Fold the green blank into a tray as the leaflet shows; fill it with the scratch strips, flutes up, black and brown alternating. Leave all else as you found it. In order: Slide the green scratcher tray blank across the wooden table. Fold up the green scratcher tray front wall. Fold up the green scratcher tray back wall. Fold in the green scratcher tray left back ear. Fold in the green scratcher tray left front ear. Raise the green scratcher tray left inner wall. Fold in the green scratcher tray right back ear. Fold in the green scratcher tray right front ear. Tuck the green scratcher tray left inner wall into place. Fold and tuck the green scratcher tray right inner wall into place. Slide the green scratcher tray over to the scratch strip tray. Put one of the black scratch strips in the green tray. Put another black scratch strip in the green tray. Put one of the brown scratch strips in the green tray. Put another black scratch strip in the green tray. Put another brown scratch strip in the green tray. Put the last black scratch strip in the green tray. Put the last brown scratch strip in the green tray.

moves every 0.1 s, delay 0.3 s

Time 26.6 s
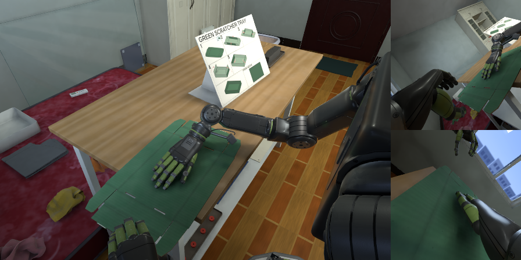C539 R490658389473595486445473421028t555604574i527642598m505652603r483645597l461620588e587629411 L478625314472574561531567433059t515490624i521416626m504416625r488415622l473413610e558618228

Rt501500500i501492508
Ri501493508m501492508
R502513500i501491509m501492509
Rt501500500i501493508
Rt501500500i501491509m502491509 L502502503
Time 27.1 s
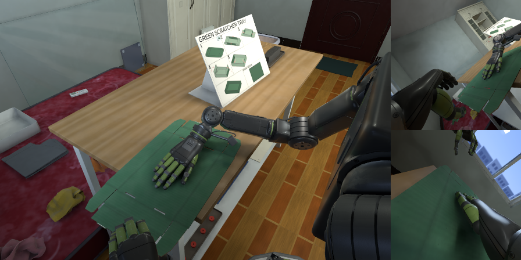C539 R490659389472595484445471422031t556604574i527645595m505655600r483645597l461620588e587629410 L478624315472574561531567433059t515490624i521416626m504416625r488415622l473413610e558618228

Ri502492507 L507507507
Ri502491509m502491510 L515513512500499500500
Rt499500500i502492507 L522519517499497500500
R503512500i501491508 L527523521499497500500
Rm501490511 L529524522500498500500
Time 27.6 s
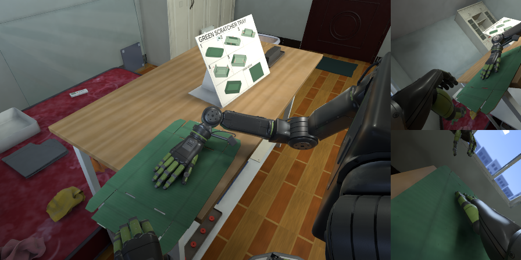C539 R490659389472595484445470422032t557604574i527646595m505655600r483645597l461621588e588629410 L481627316472574561531567433059t515490624i521416626m504416625r488415622l473413610e560619229

Rt499500500i501490509m501489511 L528523522500498500500
Rt498501500i502490510m501488512 L525522524500498500500
Ri502490511 L522520529500498500500
R502512500506499495500t500500501m502488512 L517518533
Rt501500500i502490511 L510515533e504514524
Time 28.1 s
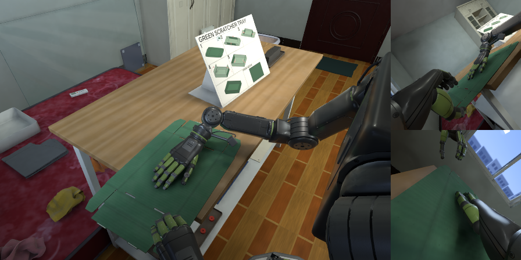C539 R490659389472595485445471422032t556604574i527645594m504655600r482645597l461621588e588629410 L496639328469574559534567434059t515490624i521416626m504416625r488415622l473413610e574622235

Rm502488512 L500511528e493514518
Rt501500500i502489511m502488512 L491506523500500499500e485513514
Rt501499500i502489512m502487513 L485501519e482513515
Ri502489512 L485496514e484511514
R503513501t499500500i502490510 L490490507e489506507
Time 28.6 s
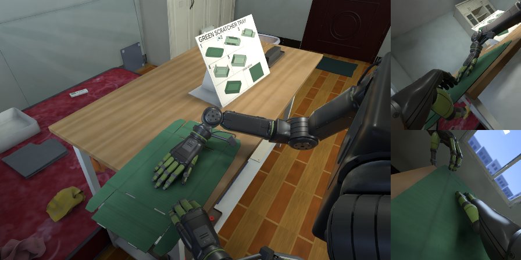C539 R490659389471594485445471422031t556604574i527645594m504654600r482645597l461621588e588629410 L501647344468574559534567435059t515490624i521416626m504416625r488415622l473413610e579628248

Ri502488512 L495484503e494503503
Rm502487513 L496479502500500500500e496503504
Rt499501500 L494477503e491504505
Rt501500500i502488512 L490476505t498492501e486506507
Rt501500500i502488513m502486513 L487477507t497489501e484508512
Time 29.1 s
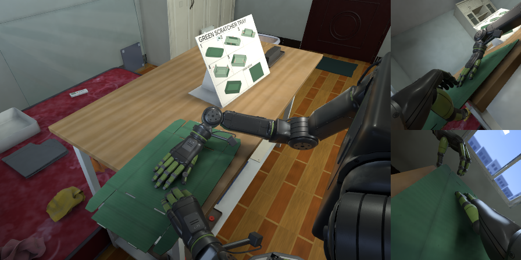C539 R490659389471594484445470422031t556603574i527644595m504654601r482645597l461621588e588629410 L497642349468574559535567434065t517496624i521416626m504416625r488415622l473413610e572633253

Rt499500500i502487513 L483481509t497487501e481508514
Rt500499500 L481487510t497484500e474507510
Rt499500500i503488512m503487513 L479493511t497481500e472505506
Ri505488512 L479499512t496477500e476504507
Ri506488512m506488512 L480506512t496476499
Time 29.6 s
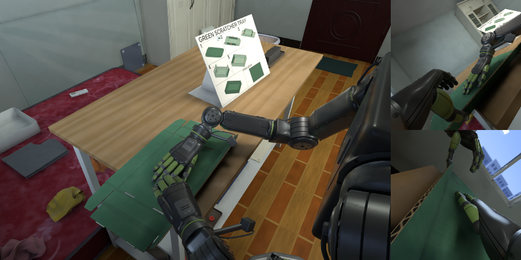C539 R490659389471594485445470422030t556604574i525644596m502653602r482645597l461621588e587629410 L491634352469574559535567434071t517502624i521416626m504416625r488415622l473413610e565636257

Ri506488511 L483510510t496476499
Ri507488511m507488512 L489508507t495476499
Rm508488512 L498498503t495477499
Rt499501500i508488511m509488512 L509484497t494479498
Rt500501500i509488511m509488511 L510479495498499499500t496489498
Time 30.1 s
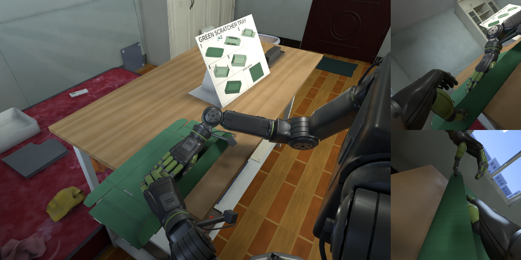C539 R489659389471594485444470423030t556604574i523643597m500653603r482645597l461621587e587629410 L483635355469576558536566434064t517495624i521416626m504416625r488415622l473413610e555638260

Rm510488511 L498485499492497495500t498497499e488505516
Ri509487512 L486492503488495491500t501510502e468505523
L482496505486495490500t503515502e462504529
Rm509488511 L482496505485495490500t503515502
L483496505485495490500t502509500
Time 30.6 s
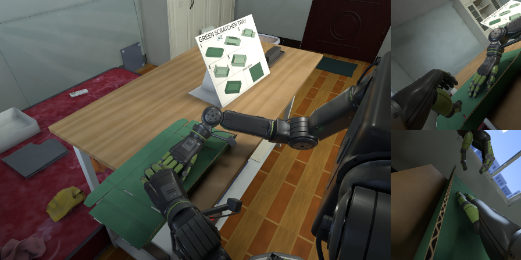C539 R489659390471594485443470423030t555604574i525644596m503653602r482645597l460621587e588629410 L484628355471581551541559430043t512474623i521416626m504416625r488415622l473413610e554639264

L482495506485494490500e451489523
Rl500501499 L481496506485494490500e449485521
L478497508485495490500e456483527
L475499514486495489500e460481535
Rl500501499 L470500521487495488500e458474535
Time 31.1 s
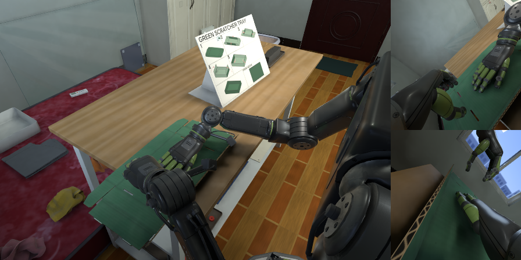C539 R489659390471594484443470423030t555604574i527644596m504653602r482645597l460622587e587629410 L474627356484596523557528423059t515490624i521416626m504416625r488415622l473413610e531638279

L465503524487495488500e457468531
Rl500501499 L462503527487494489500e459461531
L463504527488494489500e463457531
L467505526489495489500e468456530
L472508522490496490500e475457528
